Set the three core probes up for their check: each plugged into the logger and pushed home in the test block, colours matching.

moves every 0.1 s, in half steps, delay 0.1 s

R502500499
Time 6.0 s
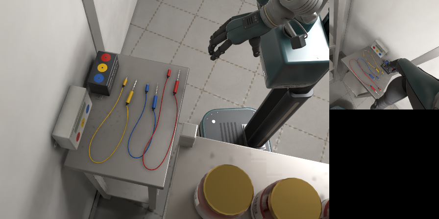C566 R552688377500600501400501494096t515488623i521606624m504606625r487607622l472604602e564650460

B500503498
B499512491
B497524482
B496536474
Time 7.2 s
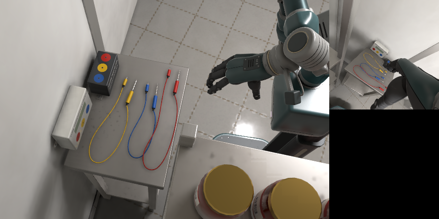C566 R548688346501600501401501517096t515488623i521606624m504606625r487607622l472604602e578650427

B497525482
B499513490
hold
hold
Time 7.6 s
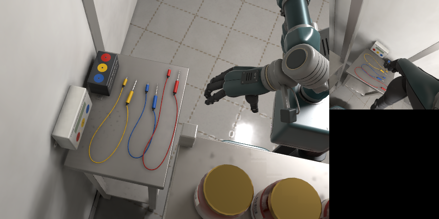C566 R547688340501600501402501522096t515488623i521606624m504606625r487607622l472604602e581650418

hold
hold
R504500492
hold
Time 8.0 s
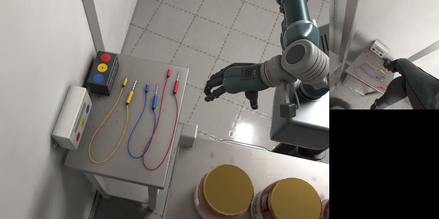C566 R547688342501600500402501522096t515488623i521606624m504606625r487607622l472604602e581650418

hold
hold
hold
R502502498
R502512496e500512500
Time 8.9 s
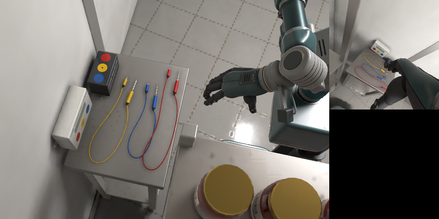C566 R547693341501600500402501522096t515488623i521606624m504606625r487607622l472604602e581655418

R504548498e498542502
R502540498e500542500
R502538498e500542500
R502540498e500542500
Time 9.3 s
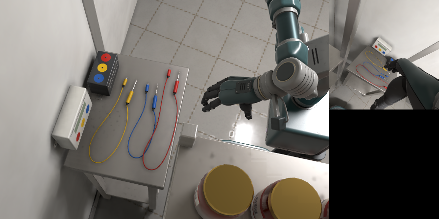C566 R547703341501600500402501522096t515488623i521606624m504606625r487607622l472604602e581664418

R502542498e500542500
R502542498e500542500
R502542496e500542500
R502540496e500542500
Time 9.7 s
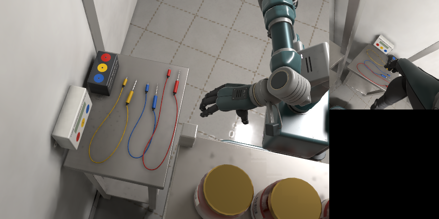C566 R547712341501600501402501522096t515488623i521606624m504606625r487607622l472604602e581673418

R502540498e500542500
R502540498e500542500
R502542498e498542500
R502540498e500540500
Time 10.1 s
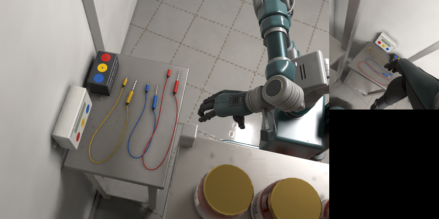C566 R547721341501600500402501522096t515488623i521606624m504606625r487607622l472604602e581682418

R502538498e500540500
R502530498e502540498
R502518498e502530498
hold
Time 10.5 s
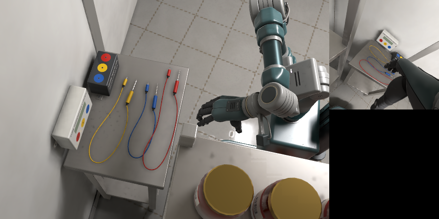C566 R547729341501600500402501522096t515488623i521606624m504606625r487607622l472604602e581691418

hold
R502502496
hold
hold
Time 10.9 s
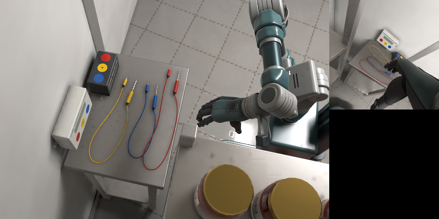C566 R547730341501600500402501522096t515488623i521606624m504606625r487607622l472604602e581693418

E498497
E486483
E470464
E461455
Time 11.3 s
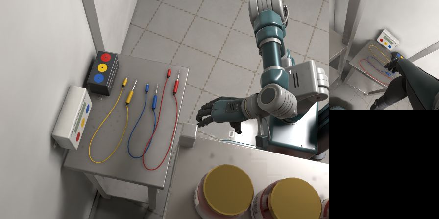C566 R547730341501600501402501522096t515488623i521606624m504606625r487607622l472604602e581693418

E469464
hold
hold
hold
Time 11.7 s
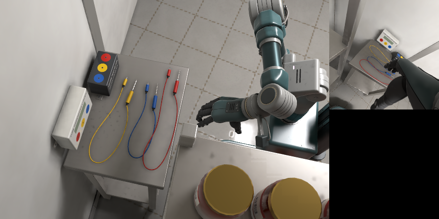C566 R547730341501600501402501522096t515488623i521606624m504606625r487607622l472604602e581693418

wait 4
Ri499500500m500495500r500499500
Ri497500500m500471496r500482501l500495503
Ri495500500m501447477r501452490l503467506
Ri495500500m502448460r502438461l507440489
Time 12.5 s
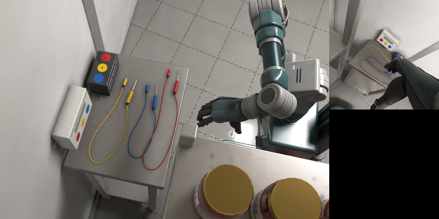C566 R547730341501600500402501522096t515488623i520606624m504596625r487602622l472603603e581693418

Rm502469456r502457449l507443460
Rm501489472r501483462l502471455
Rr501498481l500496471
Rm500500496l500501489
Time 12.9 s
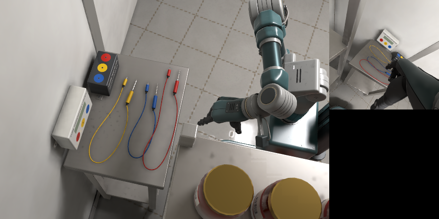C566 R547730341501600500402501522072t515488623i515605624m506544578r489541574l478537571e581693418

Rr500500495l501500495
Rm500500499
Rr500500499
hold
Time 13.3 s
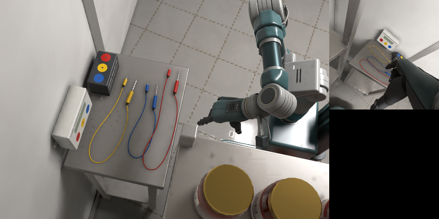C566 R547730341501600500402501522072t515488623i515605624m506544574r490540566l479539559e581693418

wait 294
R499506506502498500500t500501500i500496501
R495512515504498501500t500506502i500488502
R488522529506496501500t500512501i500483497
R484532540510492500500t500514501i500486495
R477544558515490501500t500511498i500489488
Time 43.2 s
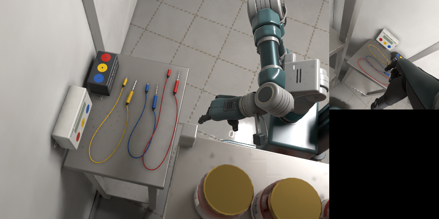C566 R545733345500600503402500520060t515494625i515593625m506544574r490540566l479539559e580694421

R471554569519488502500t500509493i501489486
R469558578519486502500t500511486i501490489e490530561
R467560578518486500500t500510484i501490494e495534564
R467562580521486502500t501510488i501491498
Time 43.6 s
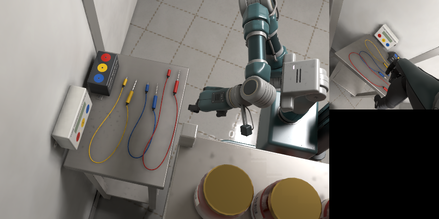C566 R539744360499599515401497511036t516510618i516577609m506544574r490540566l479539559e577700433

R467562580521486502500t501511495i501495500
R467560580521486502500t501510498i500495500
R467562580521486502500t500503499i500497499
R467562578521486502500t500509497i502488495m500500498r500500498l500500498e506544558
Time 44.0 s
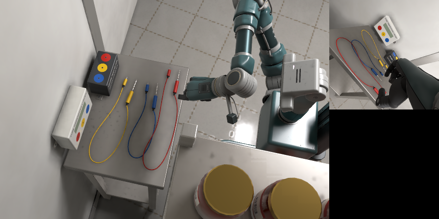C566 R531757379496595529400496499018t517523607i517568608m506543574r490540566l479539559e576709447

R467562578521486502500t500499500i500499500m500500501r500501500l500500501e512544557
R469560580521486502500t501502501m500500501r500500501l500500501
R470562582521486502500t501501500i500500501m500500501r500500501l500500501
R467562580519486502500t501513495i502488494m500500497r500500497l501501498
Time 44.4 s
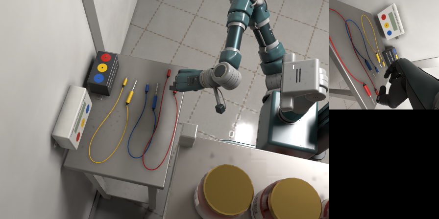C566 R524771397491590543401496488013t517526606i518564607m506543574r490540566l478539560e577719459

R467562580519486502500t500501500i500499500m500501500r500500499l501500500
R469560578521488502500i499505502m500500501r500500501
R472556573519488502500
R476546562516488501500r500500501e527538533
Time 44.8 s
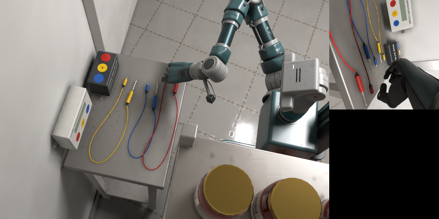C566 R516784416485583554403498477007t517531605i518562606m506544574r490540565l479539559e581731470

R482536551513492502500
R486526533508494500500
R492516520506496501500
R497506507
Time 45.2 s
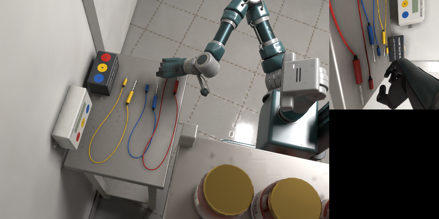C566 R511793428481578560405500470011t517528606i517566608m506543574r490540566l479539560e586738476

hold
hold
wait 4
R501498496
hold
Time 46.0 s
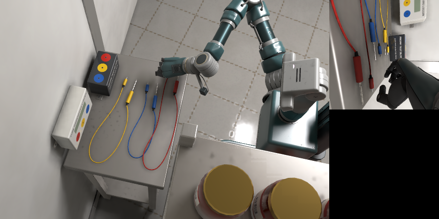C566 R511793429480577561405500470011t517528606i517566608m506543574r490540566l479539560e586739476

R502498498
hold
R502500498
R502508498500494500500
R504516497500488500500
R504528499500486500500
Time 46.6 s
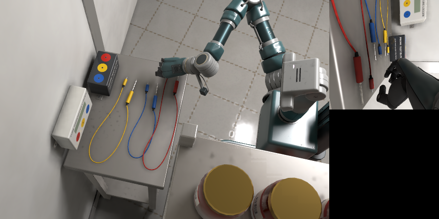C566 R511794428479577561405500468011t517528606i517566608m506543574r490540566l479539560e586740476

R504534499500484500500
R502532500500488500500
R502524498
R502516498
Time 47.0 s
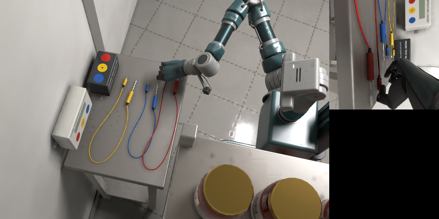C566 R511801429473577558409500458011t517528606i517566608m506543574r490540566l479539560e589744479

R502510498
hold
hold
hold
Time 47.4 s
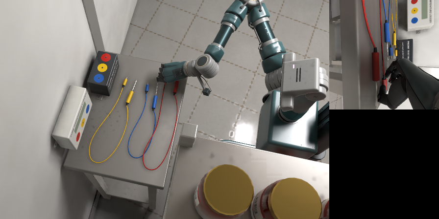C566 R511803429473577558409500458011t517528606i517566608m506543574r490540566l479539560e589746479

hold
Rt500499501i500501500
R502502498
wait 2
Rt501504501i501496501
hold
Rt501504500i501495500
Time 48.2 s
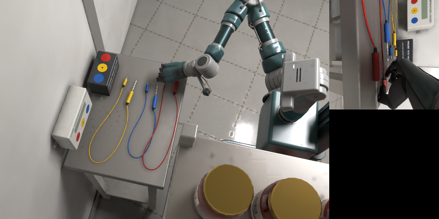C566 R511803429473577558409500458011t517529606i518566608m506543574r490540566l479539560e589746479

Ri500495500
Rt500502500i500495500
Ri500495500
Rt500503500i500495500
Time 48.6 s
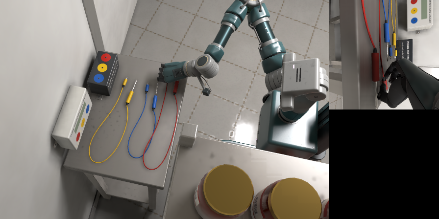C566 R511803428473577558409500458005t517532606i518561608m506543574r490540566l479539560e589746479

Rt501501498i501497498
Rt502510494i502490494m500500498r500500497l500500498
Rt503517490i504484490m500500497l500500497
Rt503519489i504483490m500500497r500500497
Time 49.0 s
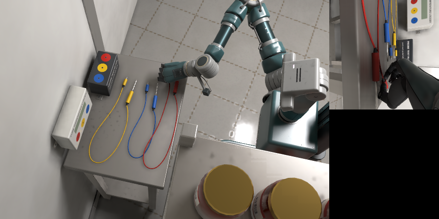C566 R511803429473577558409500458002t517534606i519558607m506543574r490540566l479539559e589746479

Rt503520488i504482489m500500497r500500497l501500497
Rt503521488i504481489m500500497r500500497
Ri504481488m500500497r500500497l501501498
Rm500500497r500500497l500500498
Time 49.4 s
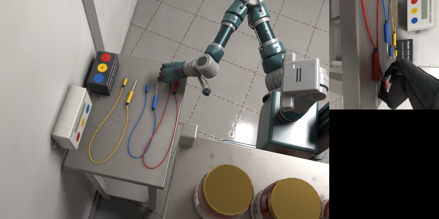C566 R511803429473577558409500458002t517534606i518558607m506543569r490540562l479539555e589746479

hold
R502502500t504521486m500500497r500501497l500500498
R502498500
R499492496
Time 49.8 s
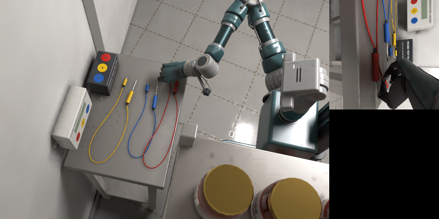C566 R511803429473577558409500458001t517534607i519558608m506543566r490540559l479539553e589746479

R496482493500498502500t503519488i503483489m500501498r499501499l500501499
R490474482498494502500t502515491i502487492m500501498r499501498
R481470469495490505500t501511494i501491495m500501498l500501498
R472468455493484507500t501510494m500501498r500501499l500501499
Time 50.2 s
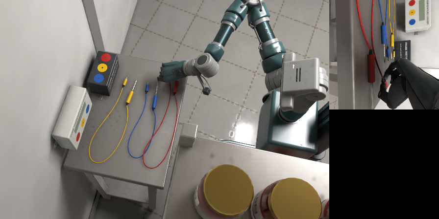C566 R510800427471577557410499456002t518534607i520557608m506544563r490541557l479540552e589744479

R461468440489480508500t502509495m500501499r500502499e479484486
R453468430488476511500l500501500e472484481
R447468421486474513500
R444470417486472513500t501511494m500500501
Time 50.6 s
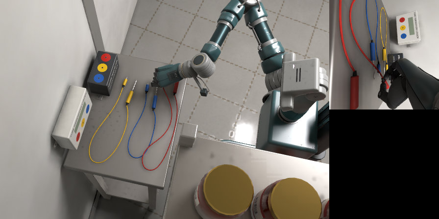C566 R501793415459579547417490445002t518534606i518557608m506545562r490543555l478542551e583741475

R444470417486470513500t501513493i502489494
R444470417484470513500t502515491i503487492
R443470418484470513500t502517490i503485491
R443470418484470513500t503519488i504483489
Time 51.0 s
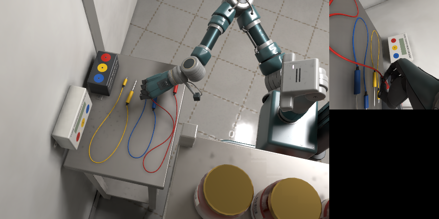C566 R488787396444578528432477430002t518534606i518558608m506545563r490543555l478542551e574741470

R443472418485470515500t502521487i504482488e455510470
R443472418485472515500
R443472418484472513500t502520487
R441472418486470513500
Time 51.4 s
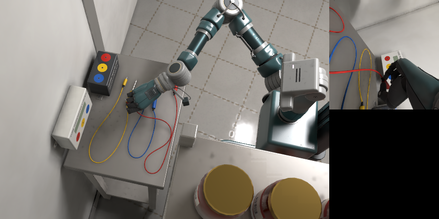C566 R475781378433574506451462421002t518535606i518557608m506545563r490543555l478542551e564742463

R441472418486470513500
R441474422484472513500
R441478430486474513500
R444484444488478511500
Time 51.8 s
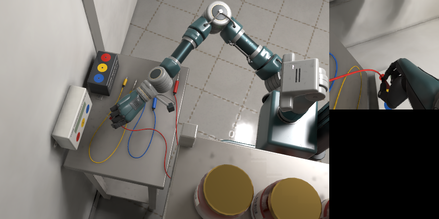C566 R461775359428568483473450418002t518535606i519557608m506545563r490543555l478542551e553744452

R449488457492484510500
R456494472495490507500
R465498487496494503500t502518488i504483489
R477502497t501514491i503487492m500500499
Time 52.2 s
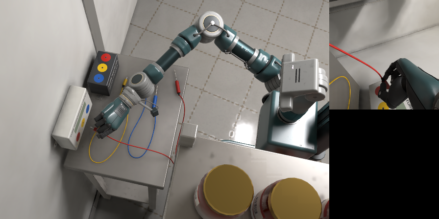C566 R450772350427562470487444418002t518535606i519557608m506545563r490543555l478542551e546742441

R485502499498500502500t500510494i502491495r500501499l500500499
R492502500t500509495
Rr499500500
Rr500500501l501500501
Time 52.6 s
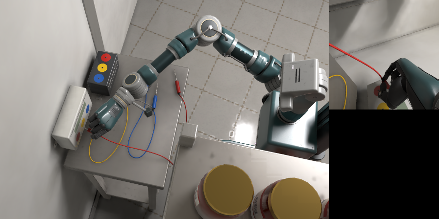C566 R446772349427560468488442419002t518535606i519557608m506545562r490544555l478542550e544742437

hold
hold
hold
hold
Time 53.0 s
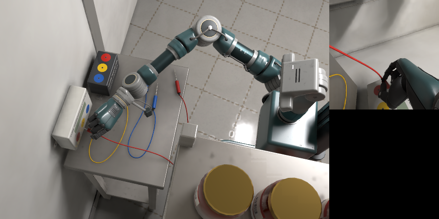C566 R445773349427560468488442419002t517535606i519557608m506545562r490544556l478542551e544742437

R504500497
hold
hold
R502500498
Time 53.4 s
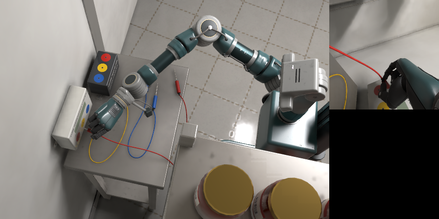C566 R446773349427560468488443419002t517535606i519557608m506545562r490544556l478542551e544742438

hold
hold
hold
hold
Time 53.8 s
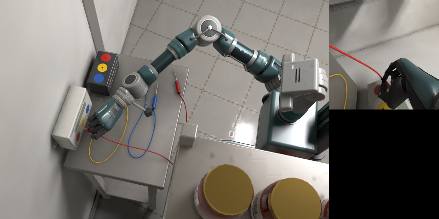C566 R446773350427560468488443419002t517535606i519557608m506545562r490544556l478542551e544743438

hold
hold
hold
hold
